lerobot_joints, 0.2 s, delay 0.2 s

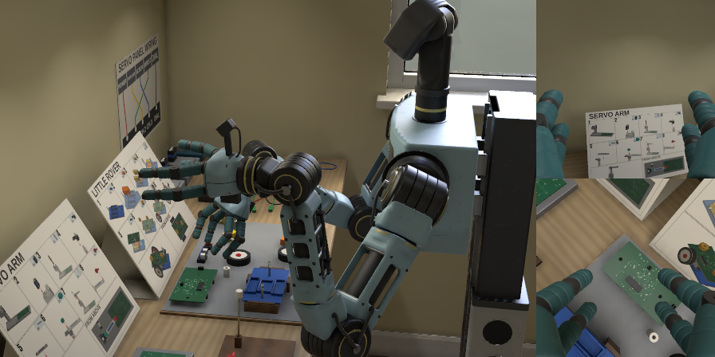R joints 19 -2 -20 112 13 -98 70, 509 -48 144, 43 32 -85, 71 -70 9, 60, tips 19 -38 131, 19 38 131, -19 38 131, -19 -38 131. L joints 24 29 38 136 58 -85 88, 470 373 485, 98 -19 -7, -19 -98 3, 112, tips 19 66 131, 19 -66 131, -19 -66 131, -19 66 131. Torso joints 680. Base. Camera 81 1598 980, 17 -91 -37, -98 -18 0
{"right_j1.pos": 18.6, "right_j2.pos": -1.7, "right_j3.pos": -20.3, "right_j4.pos": 112.2, "right_j5.pos": 13.3, "right_j6.pos": -98.3, "right_j7.pos": 69.8, "right_grip.pos": 53, "right_thumb_x.pos": 18.6, "right_thumb_y.pos": -38.1, "right_thumb_z.pos": 131.1, "right_index_x.pos": 18.6, "right_index_y.pos": 37.7, "right_index_z.pos": 131.3, "right_middle_x.pos": -18.6, "right_middle_y.pos": 37.8, "right_middle_z.pos": 131.3, "right_ring_x.pos": -18.6, "right_ring_y.pos": -37.7, "right_ring_z.pos": 131.3, "left_j1.pos": 24.0, "left_j2.pos": 28.9, "left_j3.pos": 38.3, "left_j4.pos": 135.8, "left_j5.pos": 57.9, "left_j6.pos": -85.4, "left_j7.pos": 88.2, "left_grip.pos": 100, "left_thumb_x.pos": 18.6, "left_thumb_y.pos": 66.1, "left_thumb_z.pos": 131.0, "left_index_x.pos": 18.6, "left_index_y.pos": -66.1, "left_index_z.pos": 131.0, "left_middle_x.pos": -18.6, "left_middle_y.pos": -66.1, "left_middle_z.pos": 131.0, "left_ring_x.pos": -18.6, "left_ring_y.pos": 66.2, "left_ring_z.pos": 131.0, "t1.pos": 679.7, "forward.pos": 0.0, "left.pos": 0.0, "turn_left.pos": 0.0}

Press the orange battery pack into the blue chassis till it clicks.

{"right_j1.pos": 21.0, "right_j2.pos": 3.9, "right_j3.pos": -15.9, "right_j4.pos": 110.8, "right_j5.pos": 24.2, "right_j6.pos": -105.1, "right_j7.pos": 57.1, "right_grip.pos": 54, "right_thumb_x.pos": 18.6, "right_thumb_y.pos": -38.2, "right_thumb_z.pos": 131.1, "right_index_x.pos": 18.6, "right_index_y.pos": 37.9, "right_index_z.pos": 131.3, "right_middle_x.pos": -18.6, "right_middle_y.pos": 37.9, "right_middle_z.pos": 131.3, "right_ring_x.pos": -18.6, "right_ring_y.pos": -37.9, "right_ring_z.pos": 131.3, "left_j1.pos": 24.0, "left_j2.pos": 28.9, "left_j3.pos": 38.2, "left_j4.pos": 135.8, "left_j5.pos": 57.9, "left_j6.pos": -85.3, "left_j7.pos": 88.3, "left_grip.pos": 100, "left_thumb_x.pos": 18.6, "left_thumb_y.pos": 66.1, "left_thumb_z.pos": 131.0, "left_index_x.pos": 18.6, "left_index_y.pos": -66.2, "left_index_z.pos": 131.0, "left_middle_x.pos": -18.6, "left_middle_y.pos": -66.2, "left_middle_z.pos": 131.0, "left_ring_x.pos": -18.6, "left_ring_y.pos": 66.2, "left_ring_z.pos": 131.0, "t1.pos": 679.7, "forward.pos": 0.0, "left.pos": 0.0, "turn_left.pos": 0.0}
